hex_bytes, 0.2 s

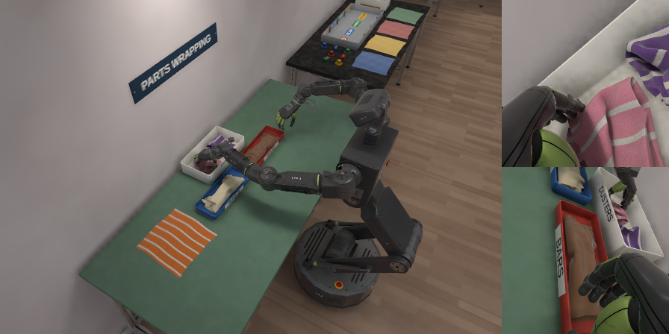R 183 1295 1524, -1 100 0, -88 -1 -47, 42, tips 15 18 124, 21 75 125, 4 75 125, -13 76 122, -28 78 109. L -248 1383 1325, -9 99 6, 84 11 -52, 96, tips 17 9 124, 21 -103 125, 4 -103 126, -12 -104 122, -28 -102 103. Base. Camera 1407, -1 73 69, 100 1 0

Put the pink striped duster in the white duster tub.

8008008008008008009008008008008008008008008008008008008008008008007FE7F97FB8008008000CC8037F0800800800800800800800800800800800800800800800800
